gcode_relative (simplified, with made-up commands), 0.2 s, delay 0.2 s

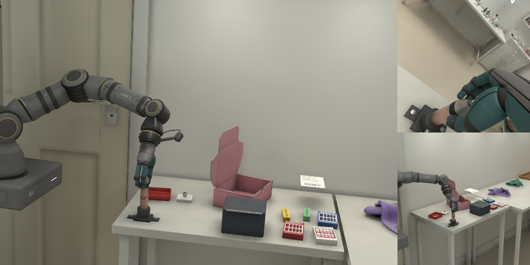R 550 -61 872, 1 0 -100, -9 -100 0, 28, tips 13 19 104, 18 60 105, 3 60 105. Camera 1025 -1621 1428, -20 95 -24, 97 22 6

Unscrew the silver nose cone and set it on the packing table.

G91 G1 X-0.3 Y0.0 Z0.2 A0.0 B0.0 C0.0 S28.2
